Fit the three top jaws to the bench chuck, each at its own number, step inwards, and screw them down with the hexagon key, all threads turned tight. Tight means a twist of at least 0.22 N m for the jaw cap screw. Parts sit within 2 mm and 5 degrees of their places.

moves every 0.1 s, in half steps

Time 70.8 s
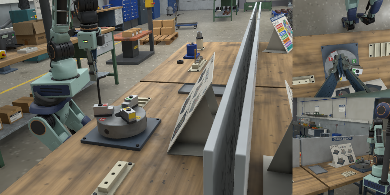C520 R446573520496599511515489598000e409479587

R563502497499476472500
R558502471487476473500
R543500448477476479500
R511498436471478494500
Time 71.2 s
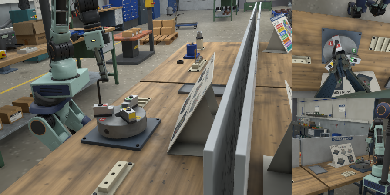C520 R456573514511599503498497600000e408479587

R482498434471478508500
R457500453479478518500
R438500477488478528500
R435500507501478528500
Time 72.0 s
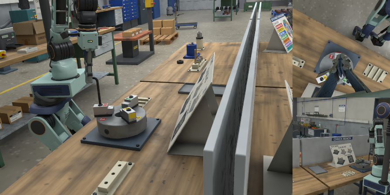C520 R441574517490599505460491591000e407479587

R550502546520476479500
R561502516509476473500
R566502487497478471500
R551500459483478477500
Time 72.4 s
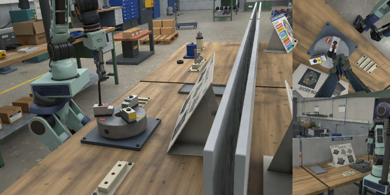C520 R454574518508599508443498582000e406479586

R530498439472476488500
R498498434470476500500
R469500439473478513500
R447500463483478523500
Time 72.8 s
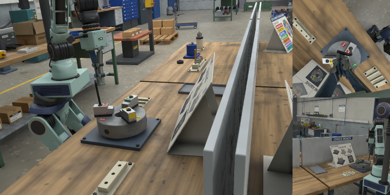C520 R452574505505599490429511570000e406479586

R433500490494478529500
R435500520508478527500
R450500548520478522500
R481500562527478509500
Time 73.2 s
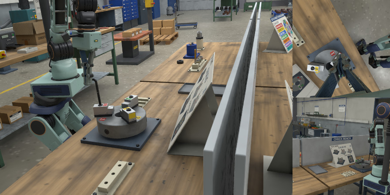C520 R440574511489599498418492556000e406479586

R510502566530478498500
R538502553525476486500
R560502531515476476500
R564500502501478471500
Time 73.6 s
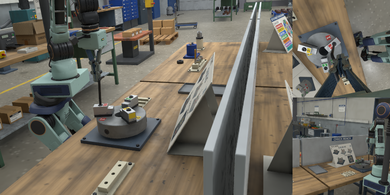C520 R447574520499599511409494541000e405479585

R561502473490478472500
R540500449478476482500
R515500433471476494500
R484498435472478506500
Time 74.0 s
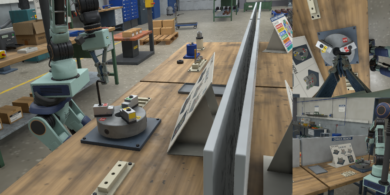C520 R456574509510599496403511522000e405479584

R456498450477478517500
R438498477487484525500
R432500505500496530500
R446502535513502523500
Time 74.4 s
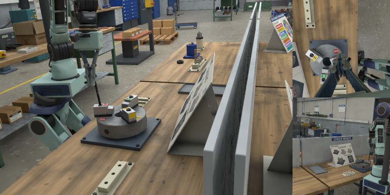C520 R443574506493599491401494513000e405479585

R465502554522502514500
R492500563528502503500
R524502562527502492500
R549502544518502482500
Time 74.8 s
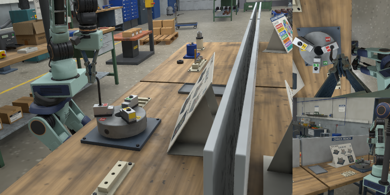C520 R442574518492599508401491512000e405479585

R564502520508500475500
R563502488495500475500
R554500458484502478500
R529498441477502488500
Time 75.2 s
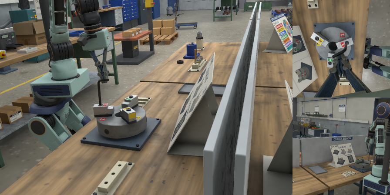C520 R456574515510599504401510513000e404479584

R499500432471500499500
R469500443475500509500
R446498461483502520500
R434498488495502527500
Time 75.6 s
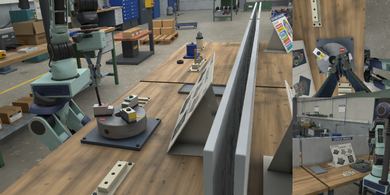C520 R450575504503599489401504512000e405479585

R438500519507502526500
R454502546517502520500
R476502564526502511500
R503502563527502500500
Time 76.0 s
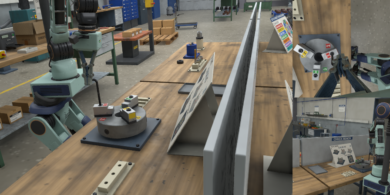C520 R440575514489599503401488513000e405479585

R523502550523500491500
R530500534515500488500
R527500517508502489500
R518500505
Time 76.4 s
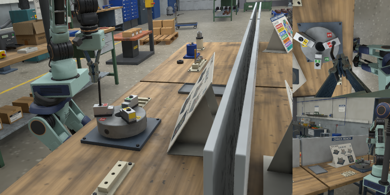C520 R445575520496599512401494512000e405479585

R509500500
hold
hold
R497484501
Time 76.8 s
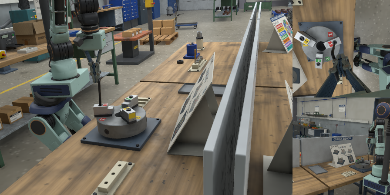C520 R446575521497599512401495513000e405479585

R495466502
R496460500
R501466498498500499533
R510476485495498497500
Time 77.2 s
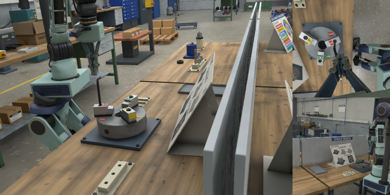C520 R446566520498599511401496512000e403478587

R517488473489496494500
R519500467487494495500
R516508470487494495500
R509524482491498495500
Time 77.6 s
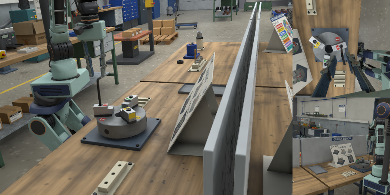C520 R450566514500600503400500509033e404478586

R501538494
R497544501498500499500
R497542501
R497532501
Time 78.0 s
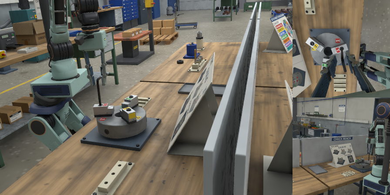C520 R449576514502600501400501509033e404479585

R498520499
R498510499
hold
hold
hold
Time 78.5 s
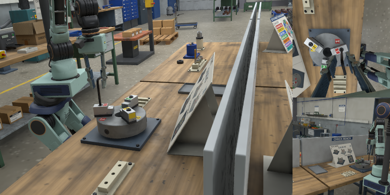C520 R449578513502600501400502509033e405479585

R500500500500500500467
hold
hold
hold
